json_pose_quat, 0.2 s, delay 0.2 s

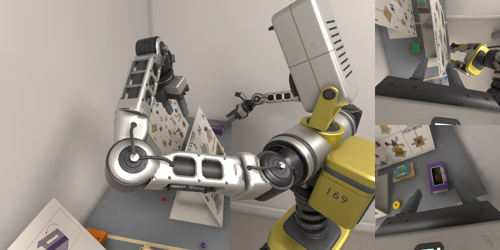R 597 -303 95, 58 40 -70, 57 -82 0, 82. L 367 231 398, 2 -41 -91, -93 -35 13, 46. Base. Camera -128 605 710, 66 -56 -50, -63 -77 3
{"right": {"position": [0.597, -0.303, 0.095], "rotation": [0.115, -0.881, -0.275, -0.367], "gripper": 0.082}, "left": {"position": [0.367, 0.231, 0.398], "rotation": [0.166, 0.812, -0.545, 0.126], "gripper": 0.046}, "base": [0.000, 0.000, 0.000]}

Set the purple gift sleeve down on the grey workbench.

{"right": {"position": [0.595, -0.305, 0.106], "rotation": [0.116, -0.881, -0.275, -0.367]}, "left": {"position": [0.368, 0.231, 0.398]}}
